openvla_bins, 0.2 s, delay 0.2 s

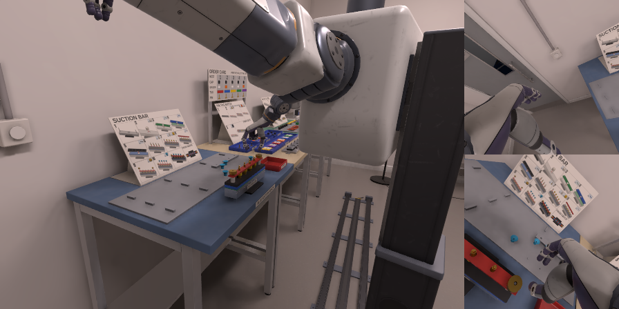R 96 -32 1111, -1 96 28, -92 -12 37, 43, tips 17 20 124, 24 77 126, 6 77 125, -10 40 66, -22 40 59. L -184 -259 454, -1 96 28, 98 6 -19, 96, tips 15 12 123, 21 -106 124, 4 -106 125, -13 -107 122, -28 -104 102. Base. Camera 1257, 1 -96 -28

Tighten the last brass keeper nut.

130 131 124 125 76 114 117 128 128 128 128 128 128 128 128 128 128 128 128 128 128 128 128 128 128 128 128 128 255 128 128 128 128 128 128 128 128 128 128 128 128 128 128 128 128 128 128
